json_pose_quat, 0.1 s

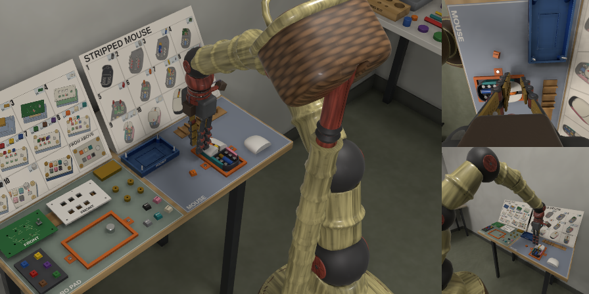R 630 -35 51, -1 -2 -100, 98 18 -1, 24. Base. Camera -541 790 1327, 59 -46 -67, -57 -82 6
{"arm": {"position": [0.630, -0.035, 0.051], "rotation": [0.004, 0.641, 0.768, -0.010], "gripper": 0.024}, "base": [0.000, 0.000, 0.000]}

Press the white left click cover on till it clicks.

{"arm": {"position": [0.630, -0.035, 0.041], "rotation": [0.001, 0.638, 0.770, 0.000]}}
